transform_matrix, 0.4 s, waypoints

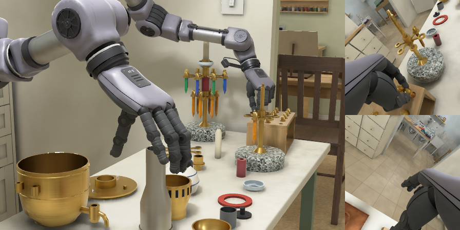R 600 -440 270, 0 0 -100, 100 0 0, 96, tips 15 -12 123, 26 105 124, 5 106 125, -16 106 122, -40 102 103. L 437 537 139, 0 0 -100, -84 55 0, 0, tips 14 -35 124, 21 -56 125, 5 -43 70, -11 -40 62, -27 -38 56. Base. Camera 989 -1107 506, -45 86 -22, 88 47 1
right matrix: 0.000 1.000 0.000 0.600 1.000 0.000 0.000 -0.440 0.000 0.000 -1.000 0.270; gripper: 0.096; thumb: 0.015 -0.012 0.123; index: 0.026 0.105 0.124; middle: 0.005 0.106 0.125; ring: -0.016 0.106 0.122; little: -0.040 0.102 0.103
left matrix: -0.549 -0.836 -0.001 0.437 -0.836 0.549 0.004 0.537 -0.002 0.003 -1.000 0.139; gripper: 0.000; thumb: 0.014 -0.035 0.124; index: 0.021 -0.056 0.125; middle: 0.005 -0.043 0.070; ring: -0.011 -0.040 0.062; little: -0.027 -0.038 0.056
base: 0.000 0.000 0.000

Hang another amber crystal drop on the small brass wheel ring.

right matrix: 0.000 1.000 0.000 0.599 1.000 0.000 0.000 -0.440 0.000 0.000 -1.000 0.271
left matrix: -0.550 -0.835 -0.001 0.441 -0.835 0.550 0.002 0.528 -0.001 0.002 -1.000 0.219; thumb: 0.017 -0.048 0.119; index: 0.020 -0.043 0.119; middle: 0.005 -0.043 0.065; ring: -0.011 -0.040 0.058; little: -0.027 -0.038 0.053
